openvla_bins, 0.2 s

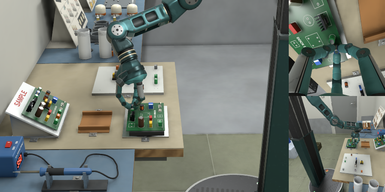R -40 28 1598, 2 90 44, -63 -33 70, 9, tips 0 -13 152, 10 6 152, -11 7 152. Base. Camera 749, -2 -90 -43

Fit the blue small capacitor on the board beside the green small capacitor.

128 129 128 128 128 128 17 128 126 128 130 129 128 126 129 128 128 128 128
